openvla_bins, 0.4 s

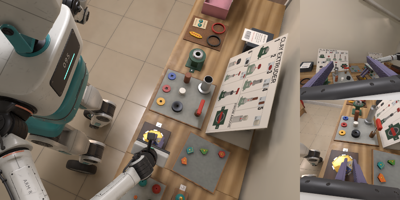R 37 162 991, 25 -19 95, 91 37 -16, 21. L -83 -391 857, 68 69 -23, -67 47 -57, 128. Base. Camera 1011, 1 -41 -91

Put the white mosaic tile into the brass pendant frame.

129 130 129 128 128 128 29 128 128 128 128 128 128 255 128 128 128
